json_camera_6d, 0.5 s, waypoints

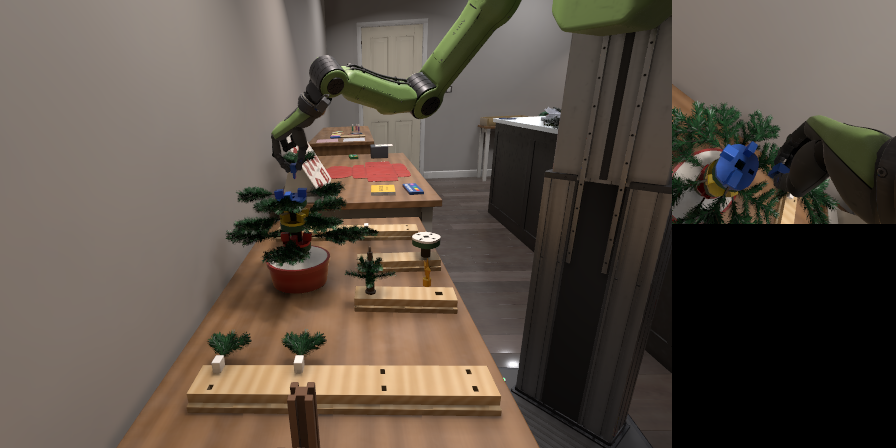R -105 -142 898, 9 83 54, -99 1 15, 9, tips 14 34 124, 24 57 125, 6 58 125, -10 43 56. Base. Camera 1170, -5 -94 -32
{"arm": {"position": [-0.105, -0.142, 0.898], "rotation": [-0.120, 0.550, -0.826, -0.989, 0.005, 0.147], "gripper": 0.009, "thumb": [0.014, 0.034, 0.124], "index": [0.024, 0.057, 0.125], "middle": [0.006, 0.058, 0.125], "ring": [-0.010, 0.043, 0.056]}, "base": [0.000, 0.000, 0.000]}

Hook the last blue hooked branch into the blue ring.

{"arm": {"position": [-0.111, -0.131, 0.891], "rotation": [-0.089, 0.535, -0.840, -0.994, 0.007, 0.109], "gripper": 0.000, "thumb": [0.016, 0.052, 0.118], "index": [0.022, 0.048, 0.122], "middle": [0.006, 0.048, 0.121], "ring": [-0.010, 0.043, 0.056]}, "base": [0.000, 0.000, -0.001]}
